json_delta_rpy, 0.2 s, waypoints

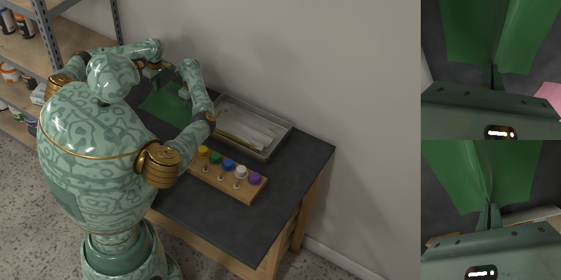R 537 79 48, 0 -1 -100, 100 6 0, 4. L 526 280 48, -1 -1 -100, -100 -6 1, 3. Base. Camera -454 -910 1413, 49 44 -75, 67 -74 0

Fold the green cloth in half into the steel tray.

{"right": {"position": {"x": -0.2, "y": 0.2, "z": 15.6}, "rotation": {"roll": 0.3, "pitch": 0.3, "yaw": 0.0}, "grip": 0.05}, "left": {"position": {"x": -0.9, "y": 0.5, "z": 15.1}, "rotation": {"roll": 0.0, "pitch": -0.5, "yaw": -0.1}, "grip": 0.05}, "base": {"forward": 0.2, "left": 0.0, "turn_left": 0.0}}
